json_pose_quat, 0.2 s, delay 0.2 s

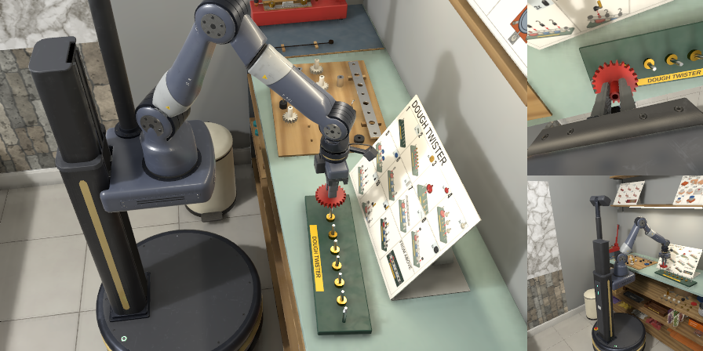R 460 -215 113, 0 1 -100, 0 -100 -1, 15. Base. Camera 192 -1176 1162, 7 70 -71, 99 -12 -2
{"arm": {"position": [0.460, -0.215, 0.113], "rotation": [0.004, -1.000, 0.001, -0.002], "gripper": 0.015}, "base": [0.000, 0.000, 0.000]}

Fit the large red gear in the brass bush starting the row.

{"arm": {"position": [0.462, -0.235, 0.099], "rotation": [0.002, -1.000, -0.003, -0.002], "gripper": 0.010}}
